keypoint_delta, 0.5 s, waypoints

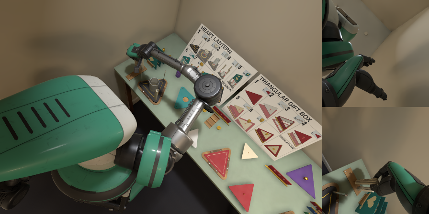R -61 780 616, 16 94 30, -89 0 46, 2, tips 15 33 124, 16 57 126, 6 44 65, -10 42 58, -22 41 53. L -417 705 348, -51 -54 67, -60 78 17, 96, tips 15 12 123, 21 -106 124, 4 -106 125, -13 -107 122, -28 -104 102. Base. Camera 945, 9 92 39, 99 -10 0

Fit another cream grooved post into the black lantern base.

R534461473452501518456501495t501512497i502489496m500500498r500502498l500501498 L500500500t500500500m500500500 B500500500
